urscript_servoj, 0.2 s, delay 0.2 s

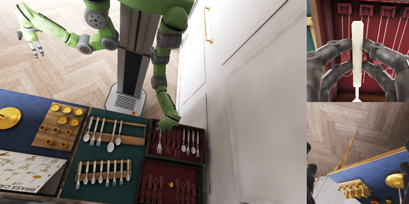R joints 76 -21 74 75 125 142 -13, 188 -620 260, 8 -30 -95, 49 84 -23, 126, tips 18 -74 147, 18 74 147, -18 74 147, -18 -74 147. L joints 24 -6 35 82 123 145 15, 443 352 97, 0 -2 -100, -10 99 -2, 8, tips 18 11 146, 18 -13 147, -18 -13 146, -18 12 146. Torso joints 743. Base. Camera 767 127 1100, -46 11 -88, -20 95 22
servoj([1.3259, -0.3747, 1.2995, 1.3092, 2.1792, 2.4786, -0.2232]) # right
rq_move(0) # right
set_thumb([0.018, -0.074, 0.147]) # right
set_index([0.018, 0.074, 0.147]) # right
set_middle([-0.018, 0.074, 0.147]) # right
set_ring([-0.018, -0.074, 0.147]) # right
servoj([0.4137, -0.0977, 0.6036, 1.4333, 2.1516, 2.5287, 0.2578]) # left
rq_move(238) # left
set_thumb([0.018, 0.011, 0.146]) # left
set_index([0.018, -0.013, 0.147]) # left
set_middle([-0.018, -0.013, 0.146]) # left
set_ring([-0.018, 0.012, 0.146]) # left
set_torso([0.743])
set_base([0.000, 0.000, 0.0000])

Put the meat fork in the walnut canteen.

servoj([1.3257, -0.3755, 1.2996, 1.3102, 2.1789, 2.4781, -0.2229]) # right
servoj([0.6348, 0.0553, 0.5118, 1.2974, 2.2573, 2.3706, 0.1357]) # left
rq_move(255) # left
set_thumb([0.018, 0.000, 0.141]) # left
set_index([0.018, 0.004, 0.139]) # left
set_middle([-0.018, 0.003, 0.139]) # left
set_ring([-0.018, -0.003, 0.140]) # left
